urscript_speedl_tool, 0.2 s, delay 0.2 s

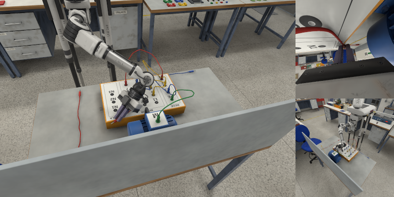R -105 671 478, -56 66 -51, 68 1 -73, 11. Base. Camera 746, 4 74 67, 100 -5 0

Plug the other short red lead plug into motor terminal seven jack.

speedl(in_tool([-0.098, -0.024, -0.134, 0.07, 0.21, 0.09]), a=5)
rq_move(255)
set_base([0.000, 0.000, 0.00])
